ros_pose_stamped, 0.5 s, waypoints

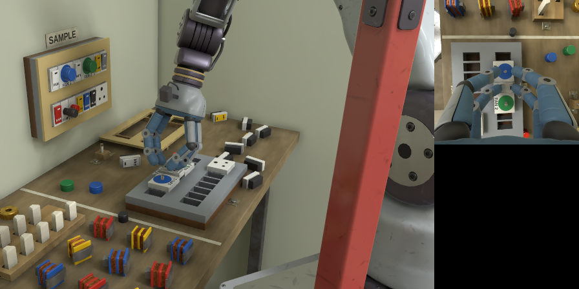R 754 136 853, -20 34 -92, 76 65 7, 17, tips 18 -17 147, 18 16 146, -18 16 146, -18 -17 146. Base. Camera -35 469 1265, 80 -45 -40, -47 -88 5
pose: {position: {x: 0.7538, y: 0.1364, z: 0.8530}, orientation: {x: -0.405, y: -0.892, z: -0.116, w: 0.164}}
gripper: {position: 0.0170}
thumb: {thumb_x: 0.0185, thumb_y: -0.0168, thumb_z: 0.1470}
index: {index_x: 0.0184, index_y: 0.0162, index_z: 0.1465}
middle: {middle_x: -0.0184, middle_y: 0.0163, middle_z: 0.1463}
ring: {ring_x: -0.0184, ring_y: -0.0167, ring_z: 0.1462}
base: {forward: 0.0000, left: 0.0000, turn_left: 0.000}

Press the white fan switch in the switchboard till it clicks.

pose: {position: {x: 0.7511, y: 0.1356, z: 0.8450}, orientation: {x: -0.405, y: -0.892, z: -0.116, w: 0.164}}
gripper: {position: 0.0171}
thumb: {thumb_x: 0.0185, thumb_y: -0.0174, thumb_z: 0.1467}
index: {index_x: 0.0184, index_y: 0.0165, index_z: 0.1466}
middle: {middle_x: -0.0184, middle_y: 0.0170, middle_z: 0.1468}
ring: {ring_x: -0.0184, ring_y: -0.0173, ring_z: 0.1469}
base: {forward: 0.0001, left: -0.0001, turn_left: 0.000}
